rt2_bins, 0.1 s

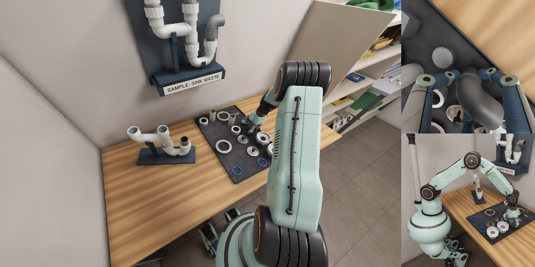R 424 -393 28, 17 0 -99, -97 -17 -17, 40, tips 0 -26 145, 25 15 145, -26 15 146. Base. Camera 42 174 708, 56 -30 -78, -47 -88 0

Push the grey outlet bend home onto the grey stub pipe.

0 128 128 133 128 128 128 209 128 127 129 128 128 128 128 128 128 128 128 128
